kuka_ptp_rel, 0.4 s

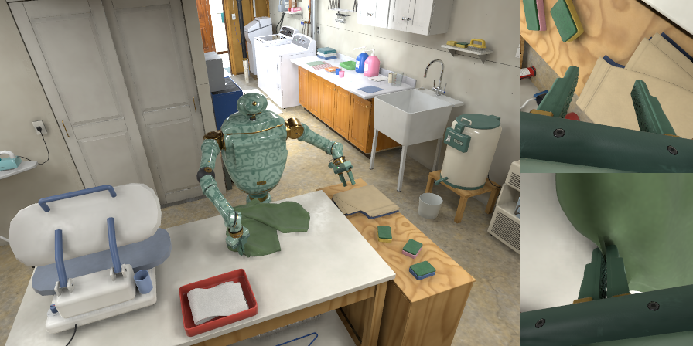R joints 91 19 -114 45 -93 79 -33, 621 -218 15, 0 8 -100, -53 84 7, 4. L joints -6 52 22 134 77 -112 -14, 406 443 132, 55 19 -81, -76 -28 -58, 60. Torso joints 341. Base. Camera 1822 -317 1162, -85 16 -51, 23 97 -8

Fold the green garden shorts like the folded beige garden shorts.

R: PTP_REL {A1 1.12, A2 0.62, A3 -0.65, A4 2.27, A5 -1.19, A6 -0.58, A7 2.64}
R: GRIP(5.3)
L: PTP_REL {A1 -0.12, A2 -0.05, A3 0.15, A4 0.07, A5 0.02, A6 0.00, A7 -0.05}
